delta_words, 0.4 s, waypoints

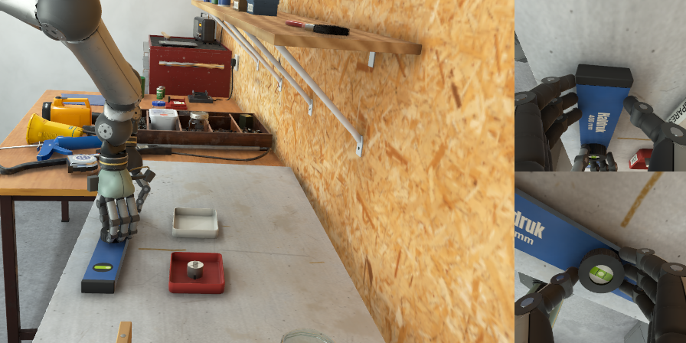R -278 536 1178, 0 100 1, 64 0 -77, 50, tips 0 -34 145, 23 31 146, 0 34 147, -23 29 146. L -295 547 1347, 4 96 -28, 99 -1 10, 54, tips 0 37 145, 23 -35 147, 0 -34 147, -23 -29 146. Base. Camera 1320, 2 30 95, 100 -8 0

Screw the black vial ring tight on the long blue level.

R down 1 away 1 cw 7 close 17t500525492i500490497m500485497r500491497 L left 1 down 3 near 1 tipaway 0 close 15t500494500i500505500m500504500r500501500 B500500500
